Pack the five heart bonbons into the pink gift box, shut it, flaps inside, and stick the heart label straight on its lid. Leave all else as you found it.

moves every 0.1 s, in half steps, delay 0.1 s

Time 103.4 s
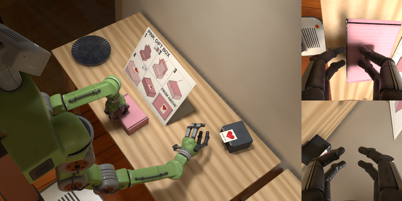C556 R581851444561512578460419544029t518477647i518523646m482522647r482477647e471822371 L481871475507600505578492562030t519523646i518477646m482476647r482523646e404812445

R522494495516546540500 L496506499500500502500
R520492495515540534500
R520494497512534529500e510456515 L498506500
R518494500510532529500e510466515
R520492499512534529500e507478509 Lr500500501e502504500
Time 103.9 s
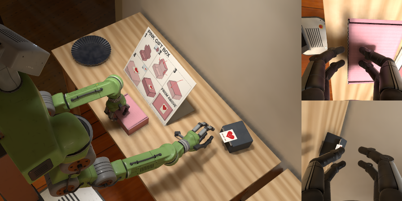C556 R587852442578525557500409540029t518477647i518523646m482522647r482477647e471813374 L480872475506600505578493562031t519523646i518477646m482476647r482524646e405812445

R524494497515538532500
R529496490515544536500
R535486487515548536500
R532488485515548536500
R521492491510534527500
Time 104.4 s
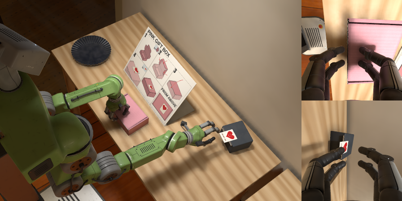C556 R593851440583544535537410523029t518477647i518523646m482522647r482477647e478808380 L481872475506600505578492562030t519523646i518477646m482476647r482524646e405813445

R508498497504516514500
hold
hold
hold
R503526504t500505500i500496500m500495500r500505500 L496482499498498502500t500496500i500504500m500506499r500496500
